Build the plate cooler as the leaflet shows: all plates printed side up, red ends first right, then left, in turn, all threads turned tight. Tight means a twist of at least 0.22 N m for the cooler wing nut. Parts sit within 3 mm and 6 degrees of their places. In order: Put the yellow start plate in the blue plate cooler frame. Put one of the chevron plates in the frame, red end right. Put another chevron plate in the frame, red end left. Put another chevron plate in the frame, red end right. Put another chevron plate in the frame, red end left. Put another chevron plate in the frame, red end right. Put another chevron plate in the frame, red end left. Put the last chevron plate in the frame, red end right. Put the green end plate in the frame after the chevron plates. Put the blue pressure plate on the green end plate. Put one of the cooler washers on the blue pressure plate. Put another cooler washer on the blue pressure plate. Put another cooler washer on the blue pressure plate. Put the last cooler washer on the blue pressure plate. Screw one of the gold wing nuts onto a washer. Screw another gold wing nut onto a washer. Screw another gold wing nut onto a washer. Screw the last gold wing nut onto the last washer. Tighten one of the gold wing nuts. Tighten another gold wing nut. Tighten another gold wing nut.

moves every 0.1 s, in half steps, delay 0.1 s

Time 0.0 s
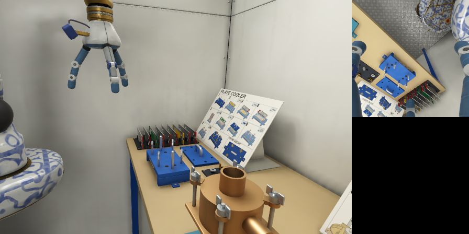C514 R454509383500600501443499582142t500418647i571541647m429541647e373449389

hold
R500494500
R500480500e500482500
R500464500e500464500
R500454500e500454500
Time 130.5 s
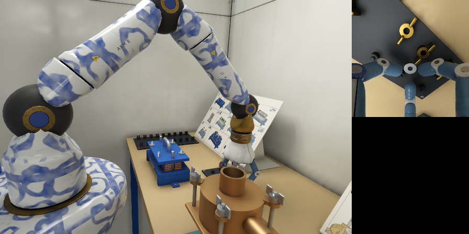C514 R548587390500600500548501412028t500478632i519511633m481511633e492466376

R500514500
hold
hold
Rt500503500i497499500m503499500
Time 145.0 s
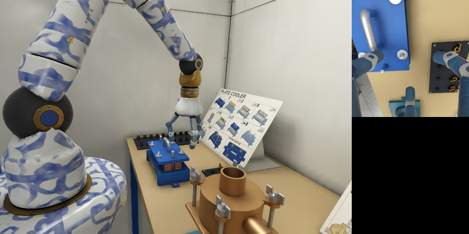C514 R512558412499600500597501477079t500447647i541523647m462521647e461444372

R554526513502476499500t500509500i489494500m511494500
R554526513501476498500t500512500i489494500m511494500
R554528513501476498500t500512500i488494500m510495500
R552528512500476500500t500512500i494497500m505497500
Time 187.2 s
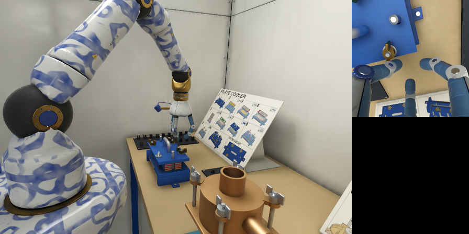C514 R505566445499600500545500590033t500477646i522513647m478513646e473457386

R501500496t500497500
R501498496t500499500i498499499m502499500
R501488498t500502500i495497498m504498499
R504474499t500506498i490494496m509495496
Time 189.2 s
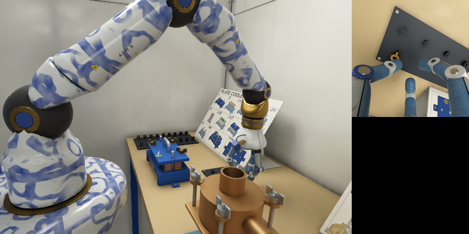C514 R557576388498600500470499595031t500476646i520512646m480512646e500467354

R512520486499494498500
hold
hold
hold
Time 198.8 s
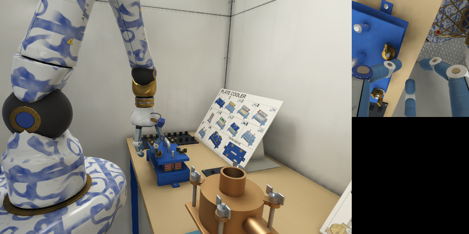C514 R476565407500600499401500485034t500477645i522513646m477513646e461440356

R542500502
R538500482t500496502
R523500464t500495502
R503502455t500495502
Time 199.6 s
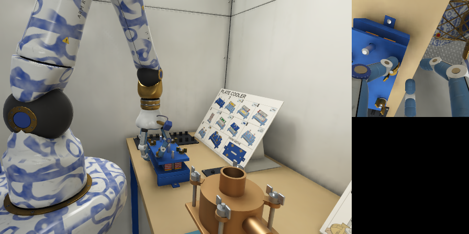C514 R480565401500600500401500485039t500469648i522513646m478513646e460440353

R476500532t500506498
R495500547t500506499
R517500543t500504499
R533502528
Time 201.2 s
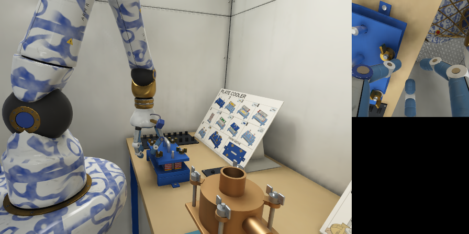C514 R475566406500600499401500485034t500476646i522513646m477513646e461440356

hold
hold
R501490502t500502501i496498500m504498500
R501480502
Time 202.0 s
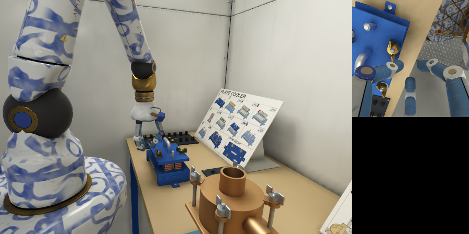C514 R477560406502600501401502487022t500480646i516510645m483510645e456438354

R544498495510548491500t500498501
R536500495511558495500
R522504497510554497500
R510510499506542498500
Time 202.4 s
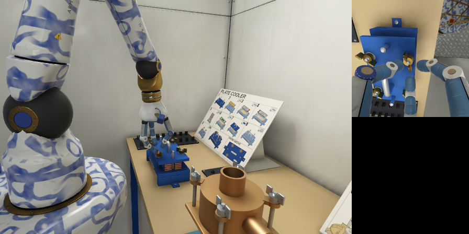C514 R485560406508599506403507523025t500479647i518510646m482510647e453438353

R504520501502524499500
R502528501
R502528501
R502520501
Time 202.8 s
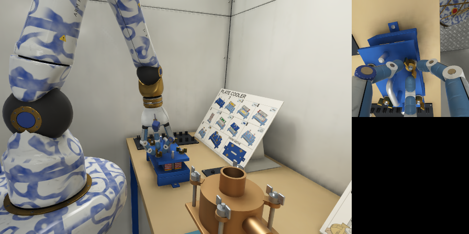C514 R487565406509599506408506538025t500479647i518510646m482510647e457439355

R500510500
hold
R500500500
hold
Rt500503500i498499500m503498500
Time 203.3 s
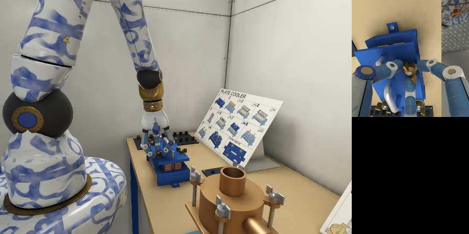C514 R487567406510599506407507537025t500479647i518510646m482510647e460440357

R500498500502506499500t500505500i496498500m505497500
R499498498502514501500t500505500
R499500498503528503500t500503499i497498499m504498498
R500500500505546503500t500509496i490494495m511494494
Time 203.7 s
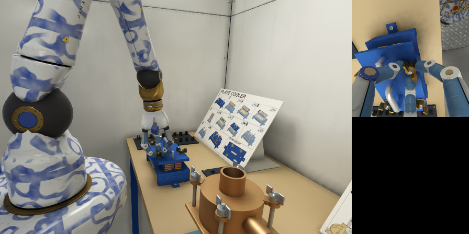C514 R487566406510599507410506544018t500483647i515509646m486508647e459440357

R499500498507574504500t500510495i489493494m512493493
R498500499509596508500t500510496i488493494m511493494
R499500498511606507500t500511495i487492493m512493493
R499500498511608507500i486492493m513493493
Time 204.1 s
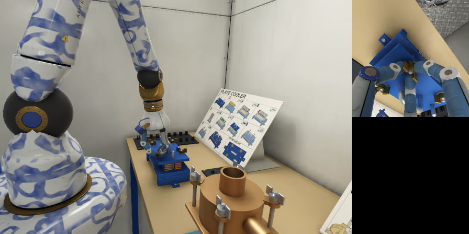C514 R487567406510599507448499586013t500485646i513508646m489506645e457439358

R498498499511610507500i487492492m512493493
R498500499511610509500t500509496i488493493m510493494
R498500499511608507500t500508496i488494494m509494495
R496500501511608507500i489494494m508494495
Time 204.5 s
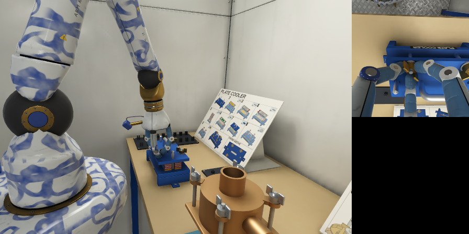C514 R487567406510599506526491596012t500485646i514508646m490507645e455439360

R496500501512608507500t500507497i489495494
R498500501512608507500t500506497
R497500503512610507500
R499498504512610507500i488494494m507494496
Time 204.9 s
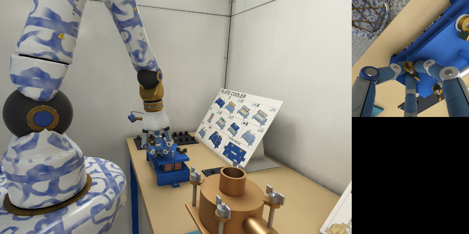C514 R487567405510599506587488549013t500485645i514508646m489507645e453439362

R499498504512610507500t500507497i487494493m508494495
R499498504512608507500i486493492m509493494
R499498504512608507500t500508496
R502498506512608507500t500509496i487493493m510494494
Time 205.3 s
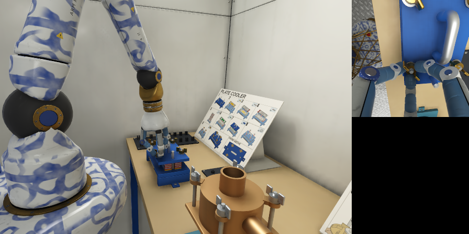C514 R486567405510599506596492472013t500485646i514508646m490506645e451439363

R502498506512610507500
R504498505512606507500
R504498505510592505500m509493495
R506496505507576504500e499500498
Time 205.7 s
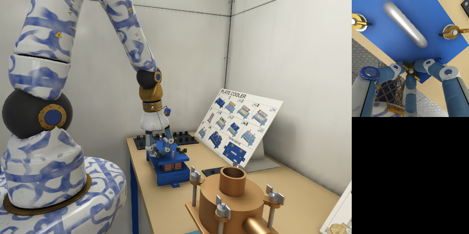C514 R486567405509599506549501413013t500485646i515507646m491507644e449439365

R507496504507558502500
R509496503506544500500
R512496505504526501500t500508496i483496492m504496497
Rt500507497i483497493m502497498
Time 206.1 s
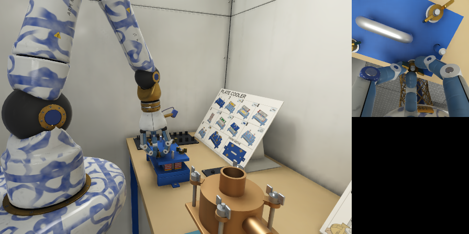C514 R485567405509599506514504401012t500486646i521504647m495504642e449439365

Rt500506497i483498494m501498499
hold
R518496503503506497500t500505497m501498499
R518496503504518499500
R518496503504528499500i483499494m500498499
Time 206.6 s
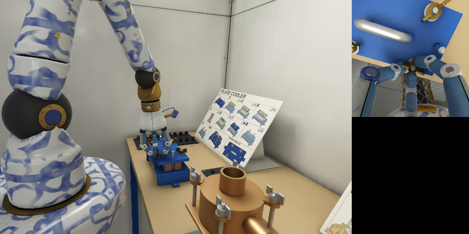C514 R484567405509599506511505401013t500485646i522504647m495505642e449439365

R518496503504522499500t500506497i482499493m501498499
Rt500507497i480498493m502498499
R521496502503508497500t500507497i478497492m504498498
Rt500508497
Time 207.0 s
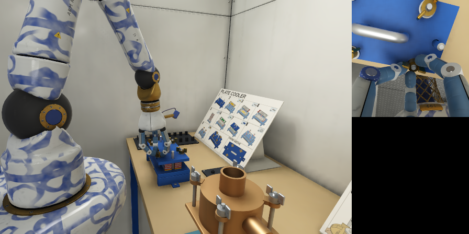C514 R484567406508600505501505400012t500486645i524503647m496503642e449439365

R521496500t500507497
R521496500503502497500t500506497i480496492m502499499
R521496500501478496500t500503498i483498494m498501501
R521496500496454495500t500497500i490501497m491505503
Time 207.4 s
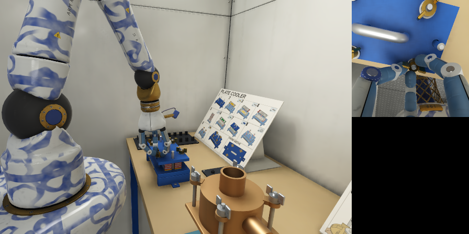C514 R484567406509599506504506400012t500487646i523504647m496503642e448439365

R520496502496436493500t500493501i496504499m487507504
R516492504496432493500t500493501i497506500m488507504
R509472503496452495500t500493501i499505500m493504502
R504454505499474496500t500494501i500504500m497502501
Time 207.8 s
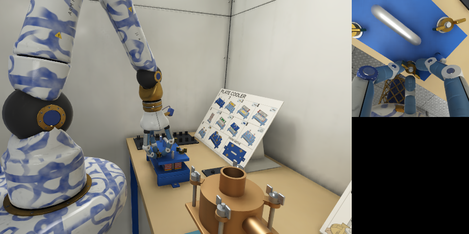C514 R486566405509599506547501412023t500481646i518509647m483509646e449439364

R502446506497468497500i500501500
R505452509493446498500
R510470518489418499500t500502500
R509490524487400500500
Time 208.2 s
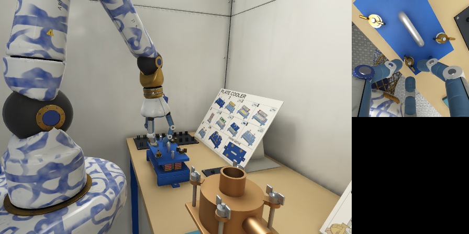C514 R487556407509599506573498431027t500477647i518511647m482510646e445437358

R512500526487392500500
R512500526490390501500
R512498526492390500500
R510500526492390500500
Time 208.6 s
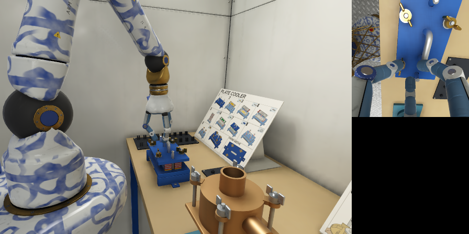C514 R489555412505600503600495504026t500479647i518511647m482510646e449438361

R511500528492390502500
R512500528492390502500
R512500526495390504500
R512500526497388503500
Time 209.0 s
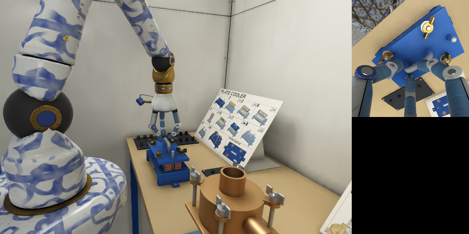C514 R491555418502600501566498575026t500479647i518511647m482510646e454440365

R512500526497388505500
R512500526497390505500
R510500526500390506500
R510500526500390506500
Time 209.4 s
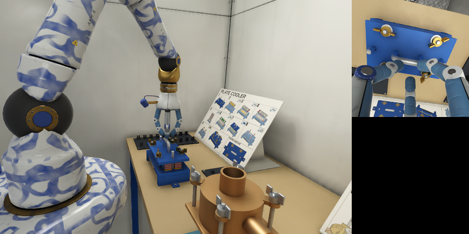C514 R493555424498600499490501599026t500479647i518511647m482510646e461443368

R512500526500390506500
R512500528502390506500
R512500526502390508500
R510500526503390510500
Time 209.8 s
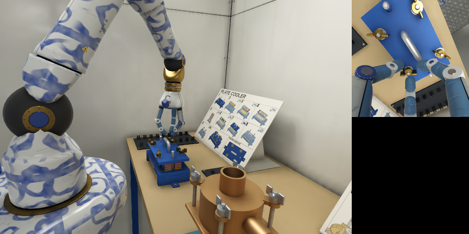C514 R496555429494600496421498561026t500479647i518511647m482510646e469447370

R510500526505390511500
R510500526507392510500
R511508522507408508500
R508520519504430507500
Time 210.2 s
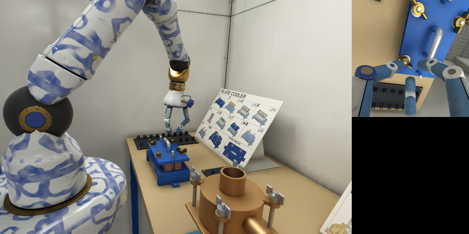C514 R498555435490599494401490487026t500479647i518510647m482510646e479453371

R504538513501460504500
R499550504501486502500
R498542499
R498528499
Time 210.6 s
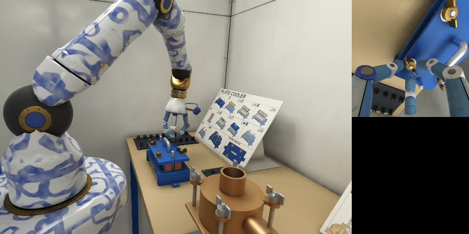C514 R498564437489599492408487462026t500479647i518510647m482510646e485459374

R498512499
hold
hold
hold
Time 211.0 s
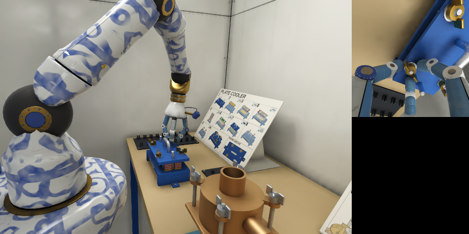C514 R498566437489599493408487463026t500479647i518510647m482510646e486460375

R502500499500506500500t500503500i498499500m502499500
R501500498499514498500t500505500i496497500m504498500
R499500498497530497500t500505500
R500500500495548497500t500503498i496498498m504498498
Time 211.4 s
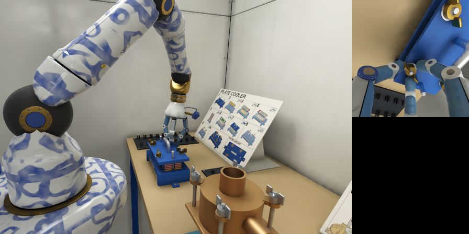C514 R498566436489599493406488469021t500481647i516509647m484509647e486460375

R500500500493572496500t500511495i488493494m512493494
R499500496490594495500t500514493i484492491m514492492
R499498496489604493500t500517492i480489488m517490490
R499498496488608493500t500518491i478488486m518490488
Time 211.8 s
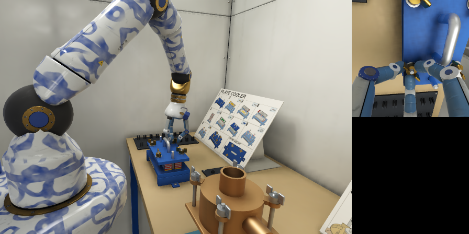C514 R498567437489599493404491525014t500484646i514508646m488506644e482458377

R499498496488608493500t500515492i480488487m517492489
R497498497488608493500t500513494i481490489m515494492
R497498497489608493500t500511495i482490490m513495493
R497498497489608493500t500510495i483491491m512495494
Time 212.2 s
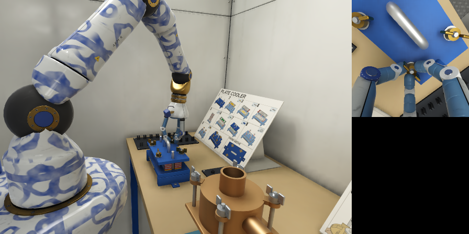C514 R499567437489599493450500586011t500486645i515507646m490504644e477456381

R496498499488608493500t500509495i484492492m510496495
R496498499488608493500t500508496i486493493m508496496
R496498501488608493500t500507496i487494493m507497496
R496498501489610493500i487496494m506498497
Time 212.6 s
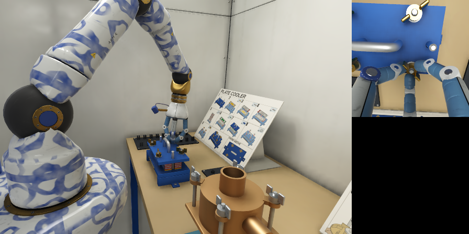C514 R499567436489599493525509596012t500486646i515507646m490505644e472455385

R496498501489610493500t500507497i488495495
R497498503489608493500
R497498503488606493500t500508496i487495494m507497496
R497498505488608493500m507497497
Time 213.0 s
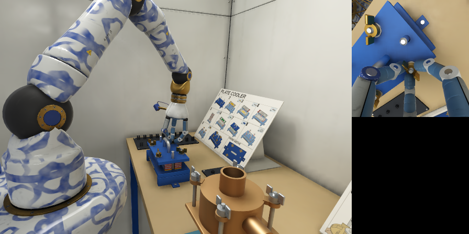C514 R499567436489599493586513549013t500485646i516506646m490505644e467455388

R497500505489608493500t500508496i488496494m506498497
R498498507489606493500t500507496i489496495
R500498506489592493500
R502500506492574494500i488496495
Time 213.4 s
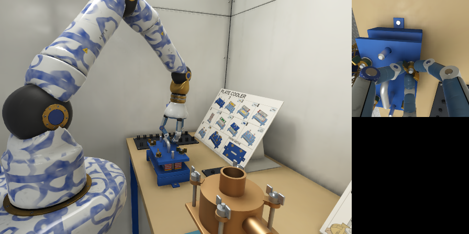C514 R498567436489599493597509476013t500485646i515506646m489505644e463455391

R502500508494558495500t500509496i486495494m507497496
R505500511497544497500t500511495i482495492m507496496
R508500512498528499500i479494491m507496496
Rm505497497
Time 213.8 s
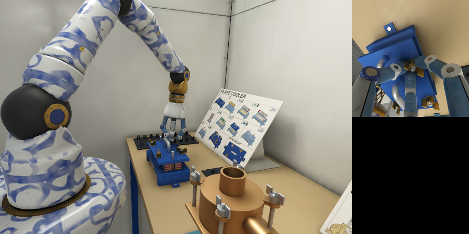C514 R497567435489599493582505443011t500486646i522505647m496503641e459455393

Ri478495491m503498498
Rt500508496i478496492m501499499
R511502516500502500500t500507496i480495492
R511502516502480501500t500503498i484497495m497501502
R512500513506456505500t500497500i491502498m491505505
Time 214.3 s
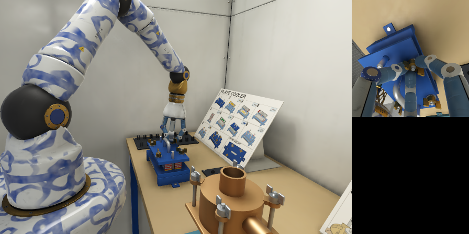C514 R497566435490599493582504442010t500487645i522504647m496503640e459455393

R512496513506448505500t500493501i497505500m487508506
R508490512506452505500t500493501i500504500m487510506
R503472511505470503500t500495500i500505500
R500458508502484501500t500496500i501502500m497502501
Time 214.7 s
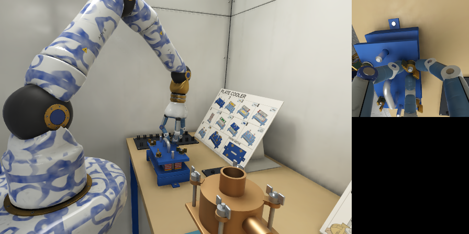C514 R498566436490599493596508474021t500481647i518508647m485509646e462455392

R495466504504474499500i500501500
R487484498506448500500t500501500
R479496492508420500500
R474498491508402498500
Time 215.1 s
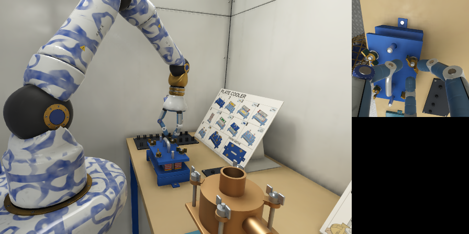C514 R497560436491599494600508498027t500477647i518511647m482511647e460451388

R472498492508394498500t500501500
R472498492506394498500
R474500491505394496500
R474500491503392497500
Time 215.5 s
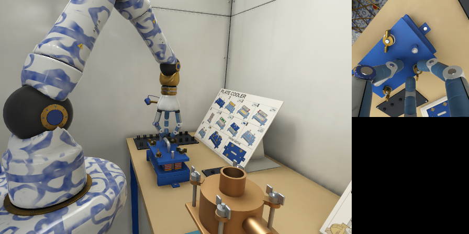C514 R492560434497600496574505567026t500479647i518510647m482511647e459448382

R472498492501392498500
R472498492499392496500
R474500491498392494500
R474500491496394495500
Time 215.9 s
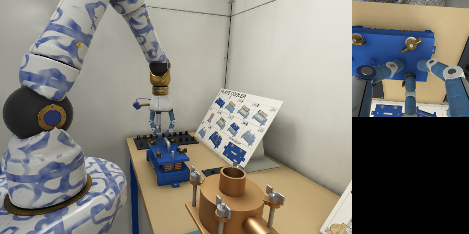C514 R486560433503600498504502600026t500479647i518510647m482511647e458445377

R472500492496394493500
R474500489494394493500
R476498490492392494500
R481500493490396495500
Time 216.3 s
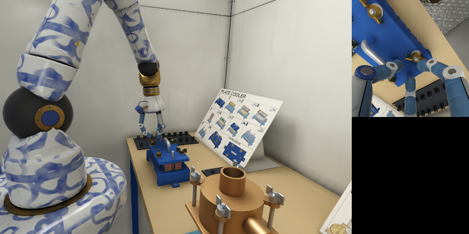C514 R481560431509600500432506573026t500479647i518510647m482511647e456443373

R487502498491410497500
R493508498493430498500
R502520499496462499500
R504528501
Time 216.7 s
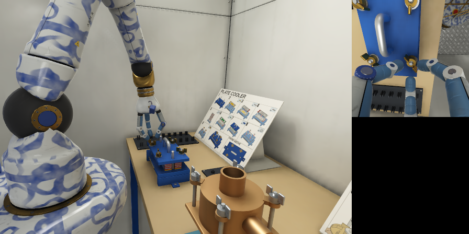C514 R478560430512599501402511515026t500479647i518510647m482511647e456442371

R504528501
R502522499500500500500
R499512498
R500504500
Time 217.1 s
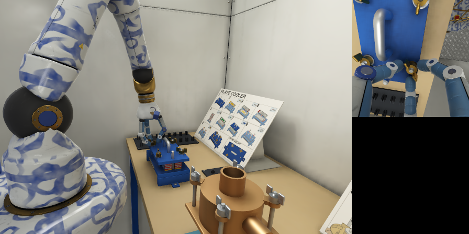C514 R479566430512599500401511510026t500479647i518510647m482511647e459445375

hold
hold
R499498498502506499500t500505500i496498500m505497500
R499498498502514499500
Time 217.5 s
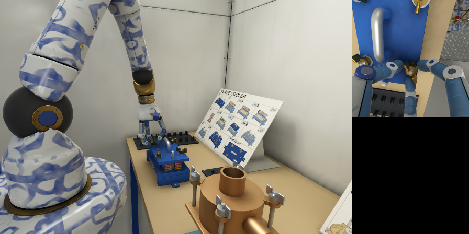C514 R479567430512599500401512510026t500479647i518510647m482511647e459445375

R499500498504530501500t500505500i496498500
R500500500506548500500t500506498i493496497m508495496
R499500498509574502500t500510495i488493494m512493493
R499500498511596501500t500507497i491495496m508495496
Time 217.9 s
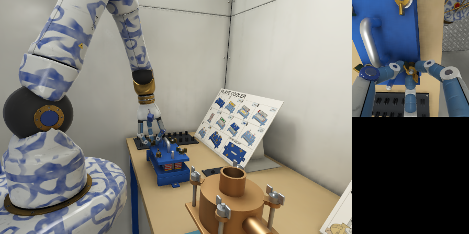C514 R479566430512599501408511537016t500483647i514508646m487508646e458444375

R500500500513606500500t500505498i494496497m506497497
R500498500513608500500t500505498i493495496m507496496
R499498498513608502500t500506498i492495496m508496496
R500500500513610502500
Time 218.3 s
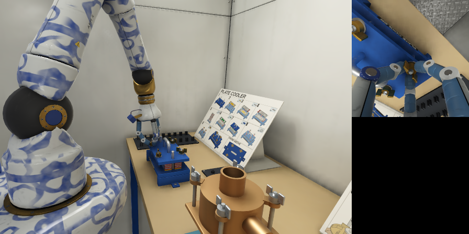C514 R479567430512599500461505592014t500485646i514508646m487507646e454444377

R500500500515610500500
R498500501515608500500t500504498i492496497m507496497
R498500501513608500500i493497497m505497497
R500500500513608500500t500503499i494497498m505498498
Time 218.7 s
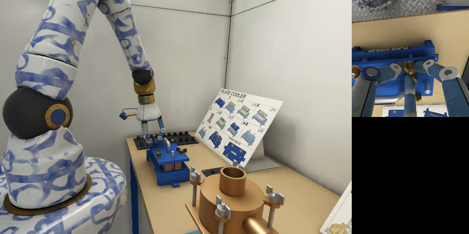C514 R479567429512599501538495592013t500486646i514508646m488507646e450444378

R500500500515608500500t500502499i495498498m504498498
R501500502515608500500m504499498
R501500502513610500500t500502499i496498498m503499498
R501500502513610500500m503499499
